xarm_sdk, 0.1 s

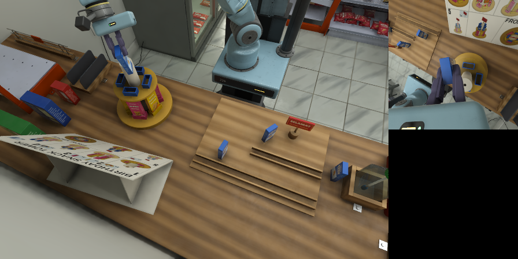R 544 -244 1180, 41 42 -81, 57 -81 -14, 14. Base. Camera 888 171 1604, -42 -25 -87, -40 91 -7
arm.set_servo_cartesian([544.4, -243.5, 1180.2, -170.5, -35.0, 29.5])
arm.set_gripper_position(169)
base.move(0.0, 0.0, 0.0)

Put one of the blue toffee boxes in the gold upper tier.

arm.set_servo_cartesian([537.2, -289.8, 1187.2, -170.3, -34.5, 21.5])
arm.set_gripper_position(0)
